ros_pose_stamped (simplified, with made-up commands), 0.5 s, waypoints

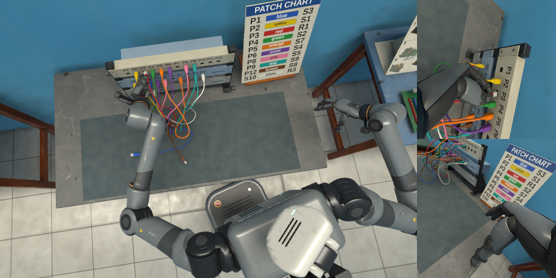R 309 -419 224, -7 29 -95, 98 18 -2, 96, tips 17 -13 122, 29 106 123, 6 107 125, -18 107 121. L 731 199 295, 76 -63 -16, -23 -49 84, 0, tips 18 -39 123, 24 -52 124, 6 -59 126, -14 -43 56. Base. Camera 231 142 1196, 20 -8 -98, -40 -92 0
right_pose: {position: {x: 0.3087, y: -0.4192, z: 0.2236}, orientation: {x: -0.634, y: -0.758, z: -0.091, w: 0.123}}
right_gripper: {position: 0.0960}
right_thumb: {thumb_x: 0.0169, thumb_y: -0.0128, thumb_z: 0.1219}
right_index: {index_x: 0.0291, index_y: 0.1061, index_z: 0.1235}
right_middle: {middle_x: 0.0056, middle_y: 0.1071, middle_z: 0.1246}
right_ring: {ring_x: -0.0180, ring_y: 0.1069, ring_z: 0.1210}
left_pose: {position: {x: 0.7314, y: 0.1989, z: 0.2946}, orientation: {x: 0.752, y: 0.126, z: 0.423, w: 0.490}}
left_gripper: {position: 0.0004}
left_thumb: {thumb_x: 0.0185, thumb_y: -0.0385, thumb_z: 0.1234}
left_index: {index_x: 0.0240, index_y: -0.0522, index_z: 0.1236}
left_middle: {middle_x: 0.0056, middle_y: -0.0587, middle_z: 0.1261}
left_ring: {ring_x: -0.0136, ring_y: -0.0431, ring_z: 0.0565}
base: {forward: 0.0000, left: 0.0000, turn_left: 0.000}

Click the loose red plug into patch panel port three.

right_pose: {position: {x: 0.3102, y: -0.4187, z: 0.2237}, orientation: {x: -0.634, y: -0.758, z: -0.092, w: 0.122}}
right_thumb: {thumb_x: 0.0168, thumb_y: -0.0127, thumb_z: 0.1219}
right_index: {index_x: 0.0291, index_y: 0.1059, index_z: 0.1235}
right_middle: {middle_x: 0.0056, middle_y: 0.1070, middle_z: 0.1246}
right_ring: {ring_x: -0.0180, ring_y: 0.1068, ring_z: 0.1211}
left_pose: {position: {x: 0.7332, y: 0.2004, z: 0.2977}, orientation: {x: 0.750, y: 0.122, z: 0.426, w: 0.491}}
left_gripper: {position: 0.0000}
left_thumb: {thumb_x: 0.0185, thumb_y: -0.0542, thumb_z: 0.1176}
left_index: {index_x: 0.0241, index_y: -0.0476, index_z: 0.1219}
left_middle: {middle_x: 0.0056, middle_y: -0.0474, middle_z: 0.1209}
left_ring: {ring_x: -0.0134, ring_y: -0.0423, ring_z: 0.0564}
